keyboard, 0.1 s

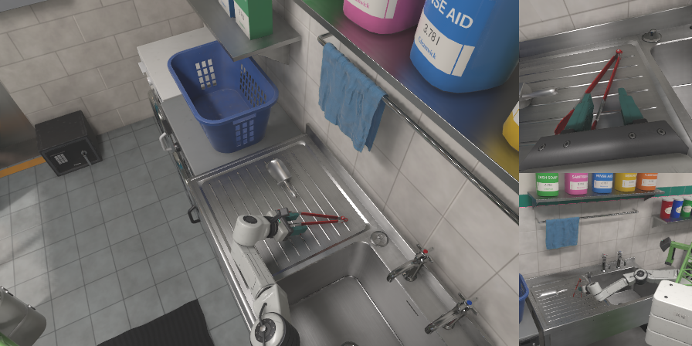R 83 1102 649, 75 53 39, 46 0 -89, 46. Camera 1950, -4 78 62, 100 5 0

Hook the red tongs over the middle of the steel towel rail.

> a5 f5 w2
